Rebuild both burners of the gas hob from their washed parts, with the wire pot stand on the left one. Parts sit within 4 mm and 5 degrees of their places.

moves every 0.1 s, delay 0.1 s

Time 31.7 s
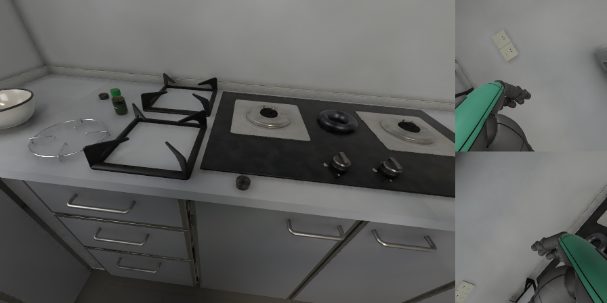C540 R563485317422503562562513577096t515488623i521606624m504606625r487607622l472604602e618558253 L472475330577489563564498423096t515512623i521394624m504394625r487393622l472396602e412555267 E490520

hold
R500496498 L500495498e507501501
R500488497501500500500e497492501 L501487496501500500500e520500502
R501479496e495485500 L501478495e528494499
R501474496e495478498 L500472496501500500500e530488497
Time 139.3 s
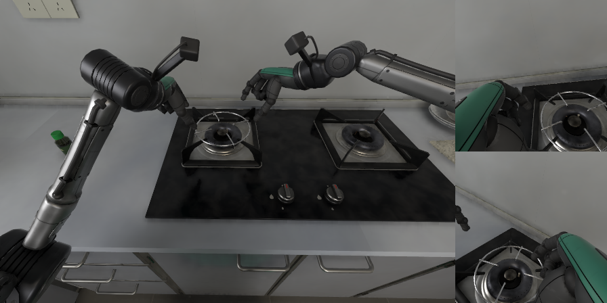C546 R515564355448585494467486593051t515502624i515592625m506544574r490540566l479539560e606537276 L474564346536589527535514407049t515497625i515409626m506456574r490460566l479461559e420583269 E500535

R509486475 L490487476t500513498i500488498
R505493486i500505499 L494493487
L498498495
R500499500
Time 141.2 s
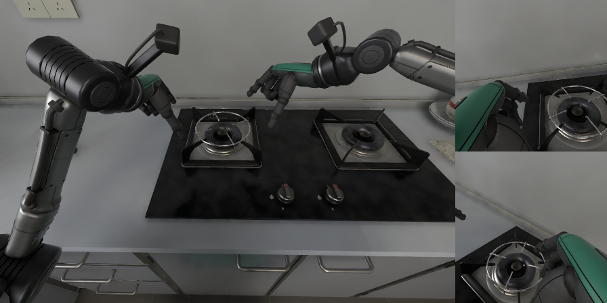C546 R518559347448585493466487593072t515488623i515605624m506544574r490540566l479539560e612535269 L471559338535590526534513407072t515513623i515396624m506456574r490460566l479461559e417583267 E500535

done
